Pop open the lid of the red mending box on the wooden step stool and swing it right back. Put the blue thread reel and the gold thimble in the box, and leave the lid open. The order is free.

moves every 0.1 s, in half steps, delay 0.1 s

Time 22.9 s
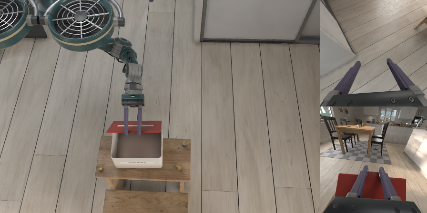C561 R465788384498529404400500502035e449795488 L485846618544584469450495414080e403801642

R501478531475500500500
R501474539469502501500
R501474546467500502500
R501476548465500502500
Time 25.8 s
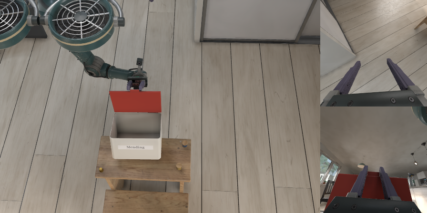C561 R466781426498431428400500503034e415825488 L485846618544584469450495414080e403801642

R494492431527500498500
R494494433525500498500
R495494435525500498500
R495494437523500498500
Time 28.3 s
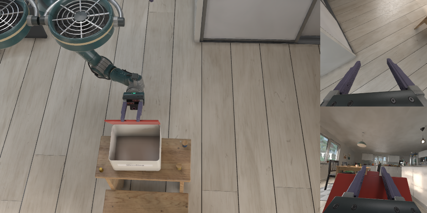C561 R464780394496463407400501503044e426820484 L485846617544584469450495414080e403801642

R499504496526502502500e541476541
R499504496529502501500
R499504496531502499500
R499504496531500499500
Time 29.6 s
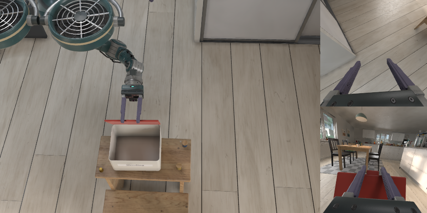C561 R463783393496500400400499504044e441807496 L485846618544584469450495414080e403801642

R500500500500500500460
R500500500
hold
R500500500500500500464
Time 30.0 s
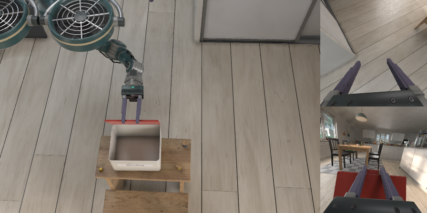C561 R463783393496500400400499504035e441807496 L485846618544584469450495414080e403801642

hold
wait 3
R500496510494500501500
R499492520485500501500
R500488533477500501500
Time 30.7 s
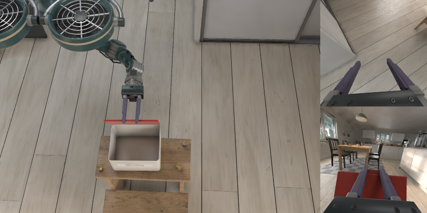C561 R463782394496497400400499504035e439809497 L485846617544584469450495414080e403801642

R501488539471502501500
R502488544469502501500
R501492546469500501500
R501494548469500501500
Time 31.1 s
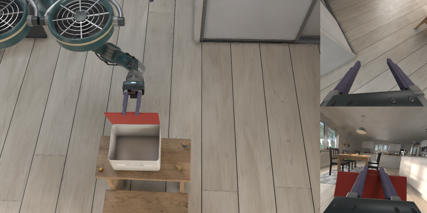C561 R464780402495477403400500505035e430817497 L485846617544584469450495414080e403801642

R501496546469500501500
R501500546471500501500
R501504546471500501500
R501506548469500501500
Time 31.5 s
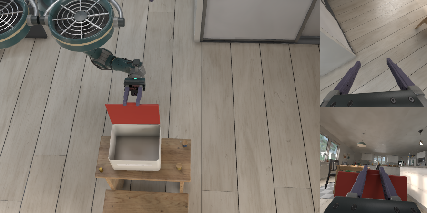C561 R464778412496456410400500505035e422823494 L485846617544584469450495414080e403801642

R501510546471500501500
R501512546473500502500
R500514541473500502500
R501514537477500502500
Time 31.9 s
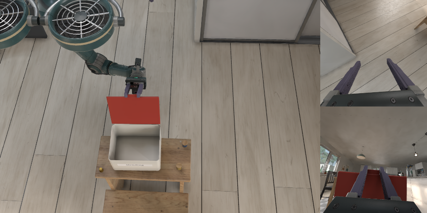C561 R465780422496437423400500505035e416825490 L485846617544584469450495414080e403801642

R501514529481500502500
R500512525485500502500
R502510519487500501500
R500506510
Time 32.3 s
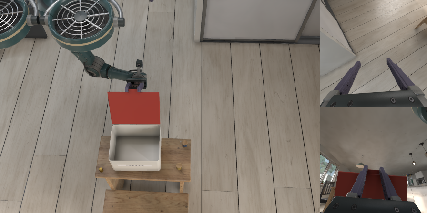C561 R465782428497426433400500504035e414825487 L485846617544584469450495414080e403801642

R500504502
hold
hold
R500502500500500500517
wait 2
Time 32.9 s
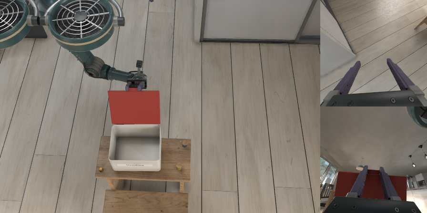C561 R465782429497425434400500504035e414825487 L485846618544584469450495414080e403801642

hold
hold
hold
R500498510500502500500
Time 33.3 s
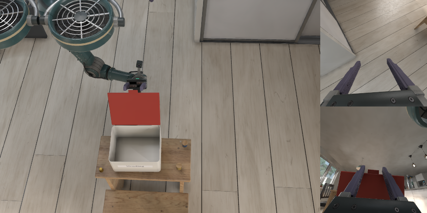C561 R465782429497425434400500504052e414825487 L485846618544584469450495414080e403801642

R501492529
R505472536501500506500
R513446530498500516500
R518420509496500526500
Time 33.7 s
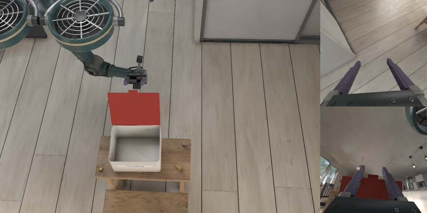C561 R466777435500425434400495505052e413826491 L485846618544584469450495414080e403801642

R519404482492500533500
R513396464487500536500
R505394462481498534500e501498471
R494398459479496534500
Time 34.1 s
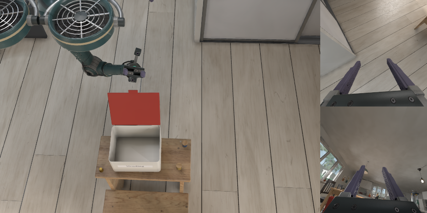C561 R469756429518422441404473506052e412826487 L485846618544584469450495414080e403801642

R483406453481492534500
R474426438486488534497
R466452422496484532497
R462486410509480529494
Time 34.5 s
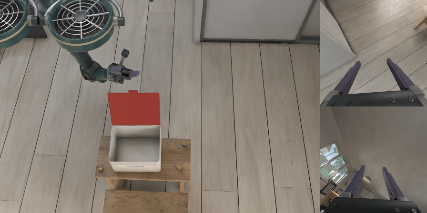C561 R464740417541424450413451502049e413824478 L485846618544584469450495414080e403801642

R462516410520480526500
R467540418528482521497
R473554425533486518500
R477562435534488519500
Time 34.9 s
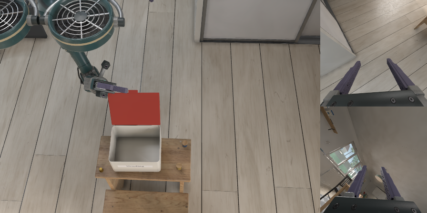C561 R457746400559440446423439482043e412822470 L485846618544584469450495414080e403801642

R478568441537490517500
R478570447537492517496
R480572454537494517500
R478574457537494515500
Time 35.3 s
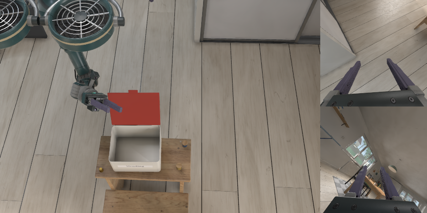C561 R453761389569464438432438461039e408822466 L485846618544584469450495414080e403801642

R477576461538496513500
R476576463538498513496
R475576467537500515500
R473576469538500513500
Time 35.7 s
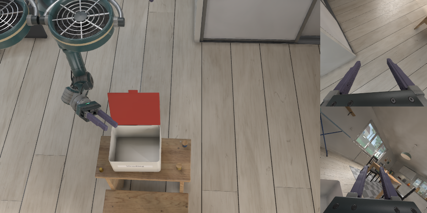C561 R447776382573488433439444444035e403821463 L485846618544584469450495414080e403801642

R472578472538500513500
R471576476538502513500
R470576478536504513500
R469576482536504513497
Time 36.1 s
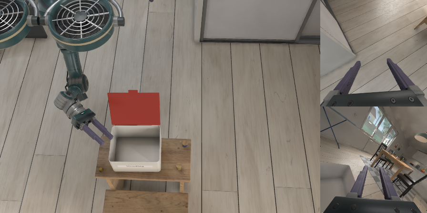C561 R441792377572513432443456431035e399820461 L485846618544584469450495414080e403801642

R469576484538504513497
R468574486538504513500e488488483
R470572488538504513500e490488481
R471572493537506515500e488486481
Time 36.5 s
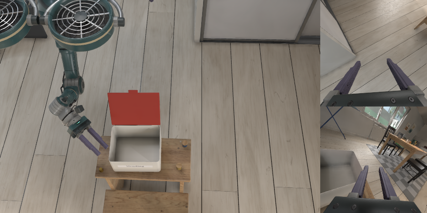C561 R435808374568537437444471422032e396818457 L485846618544584469450495414080e403801642

R468572494537506517500
R469572499537504517500
R471570501535504517500
R473568502534502519500
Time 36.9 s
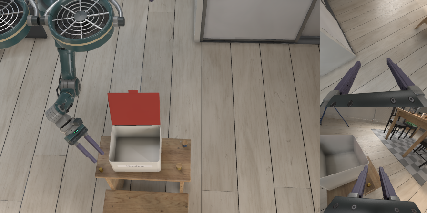C561 R429823373561560448444486418032e392814453 L485846618544584469450495414080e403801642

R474564504533502518500
R478554505527500517500
R484540506521500514500
R489524503512500509500
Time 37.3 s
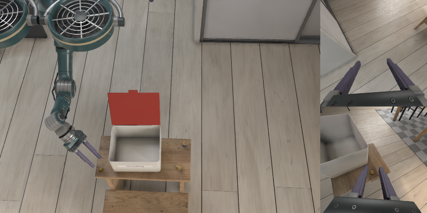C561 R424834374553575461445496417032e389810449 L485846618544584469450495414080e403801642

R495510503505500505500
hold
hold
hold
R506520493502500500500
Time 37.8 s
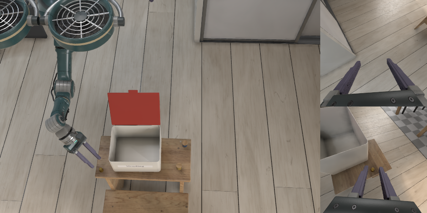C561 R424835375551577463445496417032e389810448 L485846618544584469450495414080e403801642

R511540490504500501500
R515558489506500501500
R515562491506502501500
R510554494e499498498
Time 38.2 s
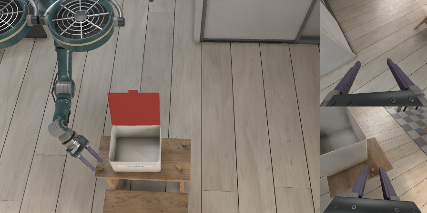C561 R426844373551579465445499417032e391809448 L485846618544584469450495414080e403801642

R507540498502500500500e494498499
R502522499501500502500
hold
hold
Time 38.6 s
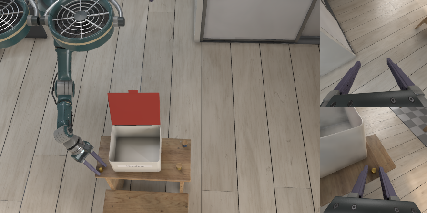C561 R427851372550580467444500417032e390808447 L485846618544584469450495414080e403801642

R500498500500500500496
hold
hold
hold
hold
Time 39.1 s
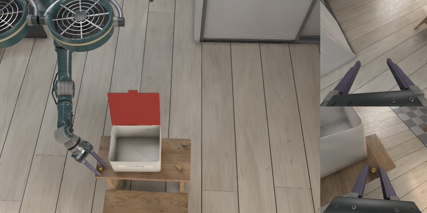C561 R427851372549580466444499417028e390808447 L485846618544584469450495414080e403801642

R500500500500500500496
hold
R500502500500500500496
hold
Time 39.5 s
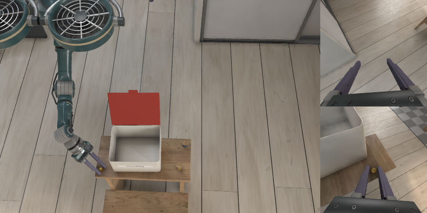C561 R427851372549580466444499417020e390808447 L485846618544584469450495414080e403801642

R500500500500500500496
hold
R500500500500500500496
hold
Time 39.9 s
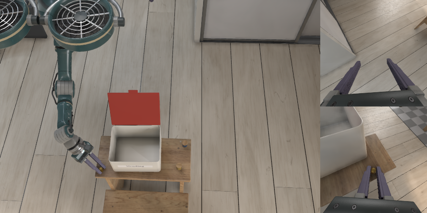C561 R427851372549580466444499417016e390808447 L485846618544584469450495414080e403801642

R500500500500500500496
R500500500500500500505
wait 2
R498480500
R498458500
R500432500
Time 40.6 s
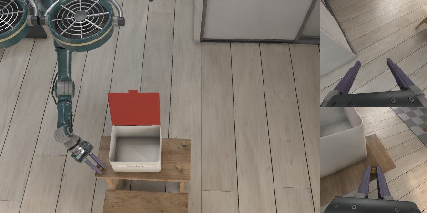C561 R427848372549580466444499417015e390808447 L485846618544584469450495414080e403801642

R502414500
R506400499499498498500e501472478
R513396499499496498500e507464473
R524398502500494498500e512454468
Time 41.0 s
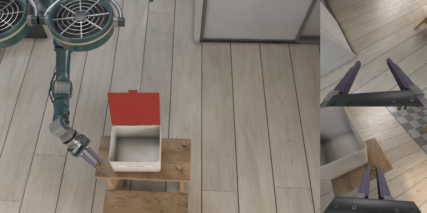C561 R428830372550580466445499417015e389802443 L485846618544584469450495414080e403801642

R537404507502492499500e516450469
R560426517502488500500
R582450526503486505500
R597472532503486505500
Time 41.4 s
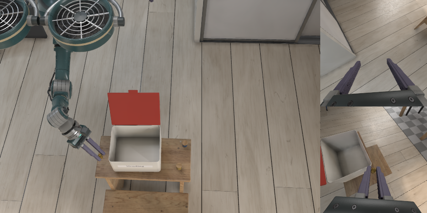C561 R437813374552580470451499413015e393793437 L485846617544584469450495414080e403801642

R601484533503486505500
R599490533503486505500
R591490531503486505500
R572494524503488503500e534464494
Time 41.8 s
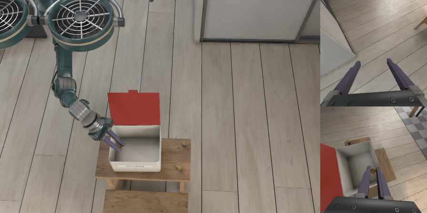C561 R457809381549584477459499409015e400784434 L485846618544584469450495414080e403801642

R551496517504492501500e527474498
R531498510
hold
R502500500
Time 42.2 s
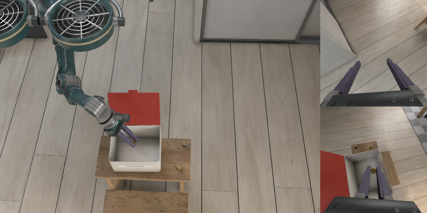C561 R466808384549585481463500407015e403780434 L485846618544584469450495414080e403801642

hold
hold
R500508500e500510500 L500508500e500508500
R500524500e500526500 L500526500e500524500
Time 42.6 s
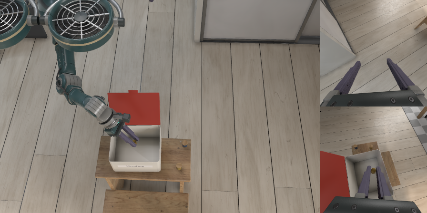C561 R467809384549585481463500407015e403781434 L485846618544584469450495414080e403801642

R500542500e500542500 L500542500e500540500
R500552500e498550500 L500550500e500548498
R500552500e498550501 L500552500e499548498
R500546500e498546500 L500546500e500544500
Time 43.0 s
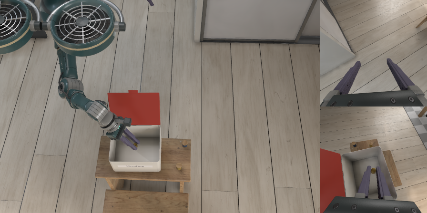C561 R467818384549585481463500407015e403790434 L485856618544584469450495414080e403810642

R500532500e500536500 L500532500e500538502
L500514500
hold
R500500500
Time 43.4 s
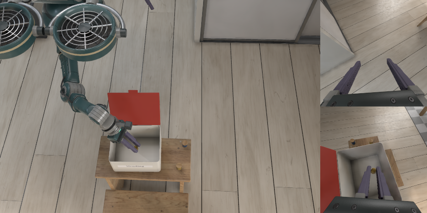C561 R467822384549585481463500407015e403794434 L485860618544584469450495414080e403815642

hold
hold
R510514500499498498500
R522528501499494496500
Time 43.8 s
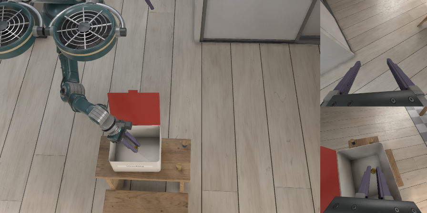C561 R467823384550584480464500407015e403795434 L485860618544584469450495414080e403815642

R538548505498492493500
R548560506496490491500
R552574505496488491500
R547574503498490493500
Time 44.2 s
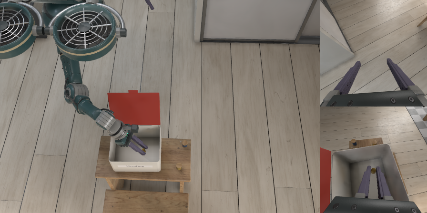C561 R476835385556581483470500404015e407800436 L485860618544584469450495414080e403815642

R533570502497494495500
R517560498
R505550497
R500534498500500500514
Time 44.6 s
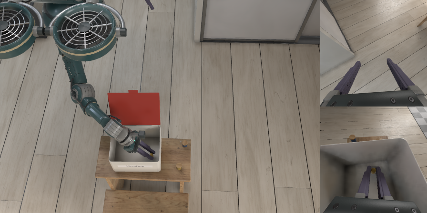C561 R481848385558580484473500404015e411804438 L485860618544584469450495414080e403815642

R500516500
R500506500
hold
hold
